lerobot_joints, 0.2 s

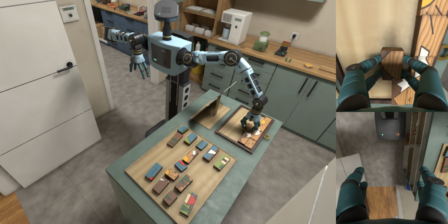R joints 111 14 -82 101 113 -98 1, 347 29 1169, 0 0 -100, 0 100 0, 112, tips 19 -66 131, 19 66 131, -19 66 131, -19 -66 131. L joints 31 117 -110 70 -19 45 5, 18 726 899, 0 -1 -100, -1 100 -1, 39, tips 19 28 130, 19 -28 131, -19 -28 131, -19 27 131. Torso joints 747. Base. Camera 1034 895 1787, -56 -50 -66, -67 74 2
{"right_j1.pos": 111.1, "right_j2.pos": 13.7, "right_j3.pos": -82.2, "right_j4.pos": 101.3, "right_j5.pos": 112.9, "right_j6.pos": -97.9, "right_j7.pos": 0.6, "right_grip.pos": 100, "right_thumb_x.pos": 18.6, "right_thumb_y.pos": -65.8, "right_thumb_z.pos": 131.2, "right_index_x.pos": 18.6, "right_index_y.pos": 65.7, "right_index_z.pos": 131.2, "right_middle_x.pos": -18.6, "right_middle_y.pos": 65.7, "right_middle_z.pos": 131.2, "right_ring_x.pos": -18.6, "right_ring_y.pos": -65.7, "right_ring_z.pos": 131.2, "left_j1.pos": 30.8, "left_j2.pos": 117.3, "left_j3.pos": -109.8, "left_j4.pos": 70.5, "left_j5.pos": -18.7, "left_j6.pos": 45.1, "left_j7.pos": 4.8, "left_grip.pos": 35, "left_thumb_x.pos": 18.7, "left_thumb_y.pos": 27.8, "left_thumb_z.pos": 130.4, "left_index_x.pos": 18.6, "left_index_y.pos": -27.5, "left_index_z.pos": 131.0, "left_middle_x.pos": -18.6, "left_middle_y.pos": -28.0, "left_middle_z.pos": 130.8, "left_ring_x.pos": -18.6, "left_ring_y.pos": 27.3, "left_ring_z.pos": 130.9, "t1.pos": 746.9, "forward.pos": 0.0, "left.pos": 0.0, "turn_left.pos": 0.0}

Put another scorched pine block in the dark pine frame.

{"right_j1.pos": 111.1, "right_j2.pos": 13.7, "right_j3.pos": -82.2, "right_j4.pos": 101.2, "right_j5.pos": 112.9, "right_j6.pos": -98.0, "right_j7.pos": 0.6, "right_grip.pos": 100, "right_thumb_x.pos": 18.6, "right_thumb_y.pos": -65.8, "right_thumb_z.pos": 131.2, "right_index_x.pos": 18.6, "right_index_y.pos": 65.7, "right_index_z.pos": 131.2, "right_middle_x.pos": -18.6, "right_middle_y.pos": 65.7, "right_middle_z.pos": 131.2, "right_ring_x.pos": -18.6, "right_ring_y.pos": -65.7, "right_ring_z.pos": 131.2, "left_j1.pos": 30.6, "left_j2.pos": 117.0, "left_j3.pos": -109.7, "left_j4.pos": 70.6, "left_j5.pos": -18.8, "left_j6.pos": 44.7, "left_j7.pos": 5.1, "left_grip.pos": 22, "left_thumb_x.pos": 18.7, "left_thumb_y.pos": 18.8, "left_thumb_z.pos": 128.2, "left_index_x.pos": 18.6, "left_index_y.pos": -11.7, "left_index_z.pos": 126.9, "left_middle_x.pos": -18.6, "left_middle_y.pos": -13.2, "left_middle_z.pos": 126.8, "left_ring_x.pos": -18.6, "left_ring_y.pos": 12.3, "left_ring_z.pos": 126.6, "t1.pos": 746.9, "forward.pos": -0.1, "left.pos": 0.0, "turn_left.pos": 0.0}
